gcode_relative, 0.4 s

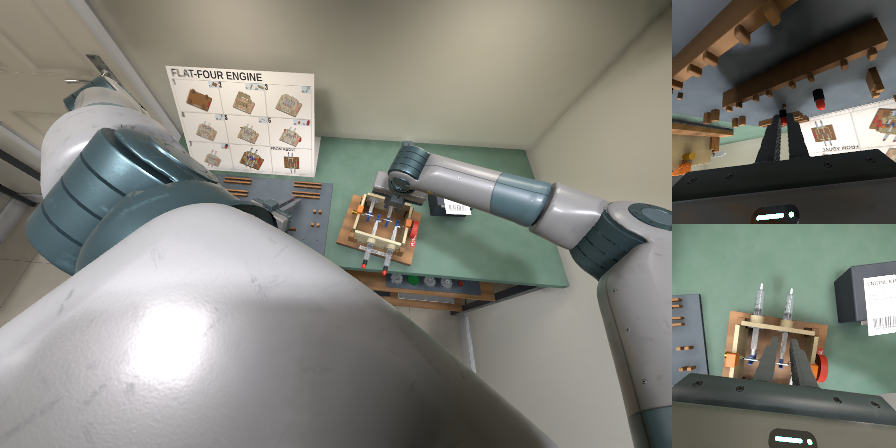R 514 184 105, 24 10 -97, 40 -92 0, 21. L 352 455 31, 80 17 -58, -21 98 0, 12. Base. Head 42 63. Camera 102 46 762, 34 30 -89, 66 -75 0

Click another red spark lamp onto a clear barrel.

T2 G91 G1 X6.5 Y-2.9 Z21.4 A-0.2 B0.6 C-0.3 S0.2
